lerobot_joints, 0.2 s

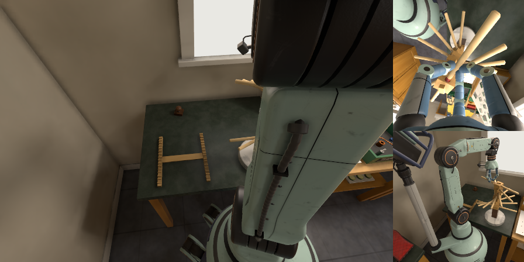R joints 67 -6 102 0 87 0, 112 -308 384, -20 5 -98, 36 -92 -12, 6, tips 0 -15 146, 5 6 142, -6 7 143. Torso joints 220. Base. Head -52 51. Camera 22 150 682, 39 -49 -78, -79 -62 0
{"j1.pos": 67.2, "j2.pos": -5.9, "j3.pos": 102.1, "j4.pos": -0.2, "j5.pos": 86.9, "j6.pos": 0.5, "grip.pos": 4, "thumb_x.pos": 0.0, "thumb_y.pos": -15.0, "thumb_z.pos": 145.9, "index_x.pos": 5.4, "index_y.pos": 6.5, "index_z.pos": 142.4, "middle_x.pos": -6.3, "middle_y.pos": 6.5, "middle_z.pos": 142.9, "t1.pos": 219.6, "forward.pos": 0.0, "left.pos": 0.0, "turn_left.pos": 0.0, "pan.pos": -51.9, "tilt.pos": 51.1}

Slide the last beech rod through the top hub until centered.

{"j1.pos": 68.6, "j2.pos": -5.8, "j3.pos": 102.2, "j4.pos": -0.4, "j5.pos": 86.6, "j6.pos": -0.9, "grip.pos": 0, "thumb_x.pos": 0.0, "thumb_y.pos": -3.6, "thumb_z.pos": 139.9, "index_x.pos": 0.0, "index_y.pos": -0.6, "index_z.pos": 138.1, "middle_x.pos": 0.8, "middle_y.pos": -0.5, "middle_z.pos": 137.7, "t1.pos": 219.6, "forward.pos": 0.0, "left.pos": 0.0, "turn_left.pos": 0.0, "pan.pos": -51.9, "tilt.pos": 51.1}
